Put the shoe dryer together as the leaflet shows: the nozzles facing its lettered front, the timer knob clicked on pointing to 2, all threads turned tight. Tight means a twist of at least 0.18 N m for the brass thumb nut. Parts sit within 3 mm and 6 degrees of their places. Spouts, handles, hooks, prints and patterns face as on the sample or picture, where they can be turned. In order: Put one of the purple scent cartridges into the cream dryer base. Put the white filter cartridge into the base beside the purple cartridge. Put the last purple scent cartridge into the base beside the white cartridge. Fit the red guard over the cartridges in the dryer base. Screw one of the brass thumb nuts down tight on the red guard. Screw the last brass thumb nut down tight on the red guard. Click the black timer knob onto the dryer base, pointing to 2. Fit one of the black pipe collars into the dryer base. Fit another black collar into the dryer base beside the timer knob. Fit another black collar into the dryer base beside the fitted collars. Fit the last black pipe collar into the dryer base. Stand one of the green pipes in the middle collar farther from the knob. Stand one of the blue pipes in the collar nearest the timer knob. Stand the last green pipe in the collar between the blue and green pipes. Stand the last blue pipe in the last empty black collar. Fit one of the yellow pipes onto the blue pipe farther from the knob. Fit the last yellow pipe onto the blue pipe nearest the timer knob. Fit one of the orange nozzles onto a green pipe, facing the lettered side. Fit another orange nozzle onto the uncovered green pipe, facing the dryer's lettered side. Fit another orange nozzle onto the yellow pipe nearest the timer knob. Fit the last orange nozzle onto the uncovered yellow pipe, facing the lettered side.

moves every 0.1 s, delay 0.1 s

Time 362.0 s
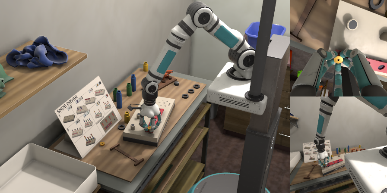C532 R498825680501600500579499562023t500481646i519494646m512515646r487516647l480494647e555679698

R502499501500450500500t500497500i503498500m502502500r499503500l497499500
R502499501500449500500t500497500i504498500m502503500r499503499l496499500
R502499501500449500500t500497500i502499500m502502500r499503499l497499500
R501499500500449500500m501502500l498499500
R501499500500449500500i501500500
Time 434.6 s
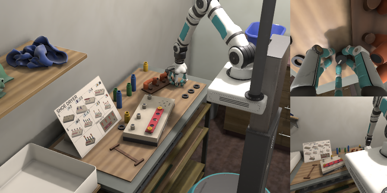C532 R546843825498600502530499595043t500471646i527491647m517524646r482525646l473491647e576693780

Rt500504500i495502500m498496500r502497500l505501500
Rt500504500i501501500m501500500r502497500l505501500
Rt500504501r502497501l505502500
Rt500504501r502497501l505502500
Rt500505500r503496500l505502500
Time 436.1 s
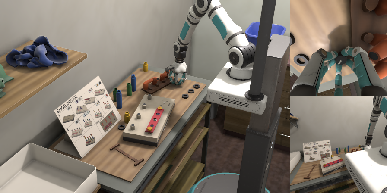C532 R546841825498600502530499595028t500482646i525492646m516523646r488516646l485495646e576692779

R494469471500489500500
R492472461500476500500
R491478457500464500500i488505495m493489495l512504494
R491484459500460500500t500509496i486506494m492488494r509490494l513504493
R491488462499459500500t500511495i484506492m490486493r510489493l515505491
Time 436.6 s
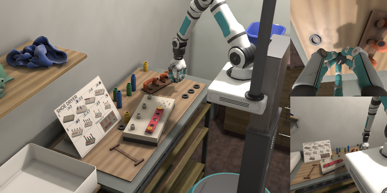C532 R542827806497600501487498599028t500482646i525492646m516523646r488516646l485495646e577678766

R492490464499459500500m490485492r510488492
R493490466499459500500i484507491l515505491
R493491467499459500500
R492491468500459500500
R491490468500458500500
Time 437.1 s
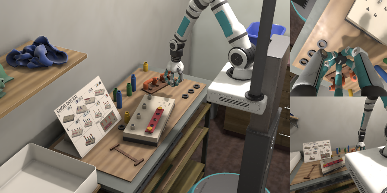C532 R537822787498600498421499561028t500482646i524492646m516523646r488516646l485496646e576671754

R490490469499458500500
R488491469499459500500
R487491469499459500500
R485491468499459500500
R484492466500460500500
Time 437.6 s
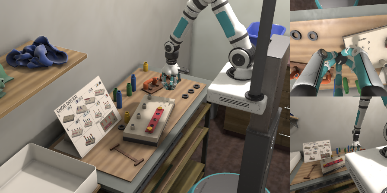C532 R529817769500600497401499485028t500482646i524492646m516523646r488516646l485496646e575667744

R483496464500461501500
R484504466499464501500
R487513473499471500500
R491519482499480500500
R496519491500490500500t500509495i486506493m491486493r510490493l513504493
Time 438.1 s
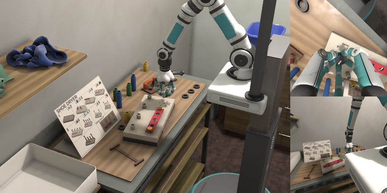C532 R520819752502600497430499428028t500482646i524492646m516523646r488516646l485496646e569668736

R500514497500497501500t500507497i489505495m493489495r508492495l510502495
R502507499
Rm492489494
hold
hold
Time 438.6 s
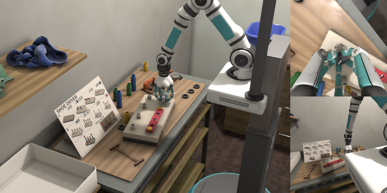C532 R519825750502600497435499424028t500482646i525492646m516523646r488517646l485495646e563672736

hold
hold
R501499502
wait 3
Ri488506494m493488494l509503495
hold
hold
R502501501t501512493i482508490m489483490r512487490l516506490
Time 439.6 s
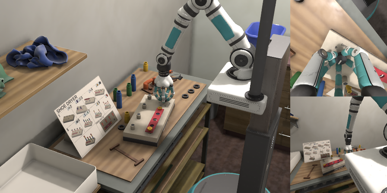C532 R519825751502600497434499424028t500482647i525492646m516523646r488517646l485495646e563672736

R502503501500500499500t501517490i476510485m485478486r516481485l523508485
R501504501t501517489i475510484m485477485r517481484l523508484
R501504500t501516490i475510485l523507485
R501504500t501516491m484477485
R501504500t501516491r516481485
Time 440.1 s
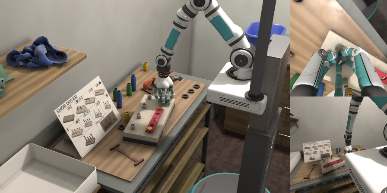C532 R519827751503600497434500425027t500483645i524492646m516523646r489517646l486496646e562673737

R501504501
R502505500t501518489i472511482m482474482r518479482l525508482
R502506500t501518489i473511483l524507483
R501504500t501517490i474511484m483475483r517480484l523507484
R501506500t501519488i471512480m481473480r519478481l526508481
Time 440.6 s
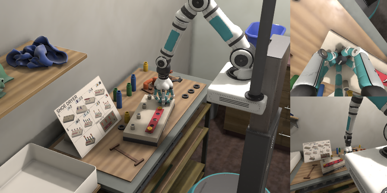C532 R519829751503600497434500424027t500483646i524492646m516523646r489516646l486496646e560675737

R501508500t501522486i468513477m479470477r521475478l529509478
R502510500t500523484i466511477m479471478r520473476l532510474
R502512500
R502514500
R502516500
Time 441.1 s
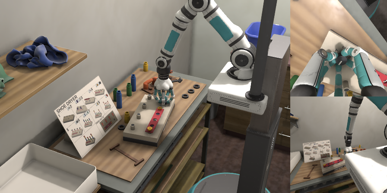C532 R519830751502600497435499424026t500484645i524492645m516523645r488515645l487495645e559676738

R500500501500500500500
R501499500
hold
hold
hold
hold
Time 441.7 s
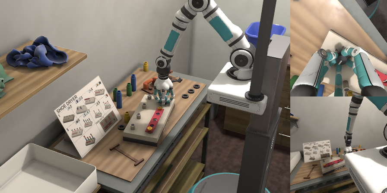C532 R519830751503600497435499424026t500484645i524492646m516523646r489515645l487495645e560675738

R502501499501500500500t500520488i471510482m482474482r517477481l527510480
R502500499t500509495i487504494m492488494r508489493l512504493
Rt500500499i500500501m500500501r501500500l501500500
Rt500500499i501500500m500501500r500501500l500500499
Rt500500499m500501500
Ri500500499m500500499r500500499l500500499
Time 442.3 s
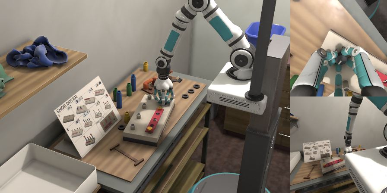C532 R519829751503600497435500424030t500481645i526491646m517524646r487517646l485494646e560675737

Rt500499500i502500500m501501500r499501500l499500500
R503495502t500493500i506498500m504505500r497505500l493499500
R505489505t500486500i511497500m507509500r494510500l484496500
R514484514t500486501i510497500m507509500r493511500l483495500
R524483524i506498501m504505501r495507501l488496501
R531487533500503500500i501500501m501501501
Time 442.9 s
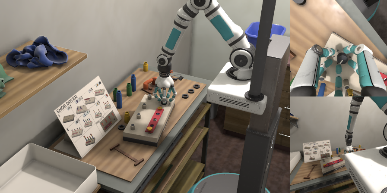C532 R522826754503600497435500424052t500469646i535489646m523531646r482525646l472491646e564672738

R535492537501505500500l499500501
R537498538501507501500i498501500m499498500
R537504538501508501500i497501500m498498500
R536508539502508501500m498497500
R534510539502508500500m498497500
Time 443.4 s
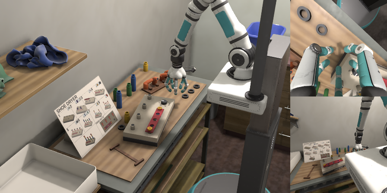C532 R541823773501600498427499431057t500465646i535489647m523532647r479529647l467489647e575668748

R529515532501506500500m498497500
R522521524501505500500
R513521515
R506518507
R502511501
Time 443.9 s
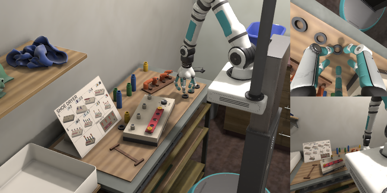C532 R555832789500600499420499439054t500465646i533489647m521528647r479529647l467489647e578674761

R501504500
hold
hold
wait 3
R500500499
hold
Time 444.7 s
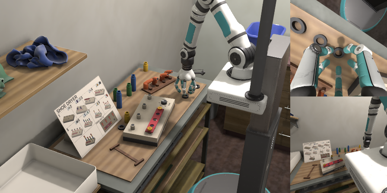C532 R555835789500600500421500439054t500465646i533489647m521528647r479529647l467489647e577677763

hold
hold
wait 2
R501508500t500503500i496501500m498497500r502497500l504501500
R501516500t500504500i495502500m497496500r503496500l505502500
R501518500501500501500t500504500i495502500m497496500r503496500l505502500
